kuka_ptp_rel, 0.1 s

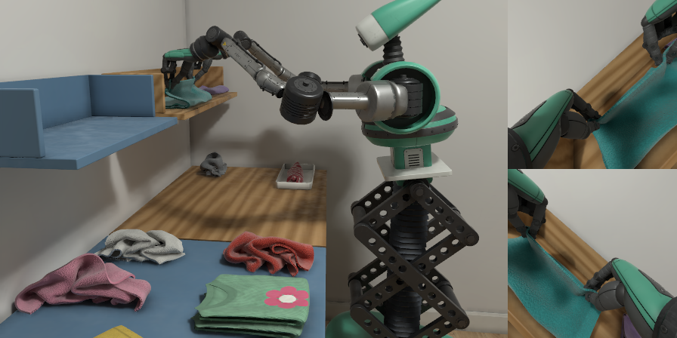R joints 92 23 -52 74 46 -65 26, 714 -70 430, 42 14 -90, 86 25 44, 0, tips 13 38 125, 24 49 125, 6 50 126, -10 42 56, -22 42 51. L joints 95 31 -57 75 54 -61 24, 722 128 426, 43 -11 -90, -86 25 -44, 0, tips 15 -41 125, 26 -50 126, 6 -50 126, -10 -43 56, -22 -42 51. Torso joints 237. Base. Camera 243 1557 511, 15 -96 -23, -99 -15 0

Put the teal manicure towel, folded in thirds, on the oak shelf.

R: PTP_REL {A1 0.49, A2 -1.06, A3 -0.17, A4 -2.36, A5 0.51, A6 -0.15, A7 -1.07}
L: PTP_REL {A1 0.20, A2 -1.03, A3 -0.03, A4 -2.22, A5 0.75, A6 -0.03, A7 -1.47}
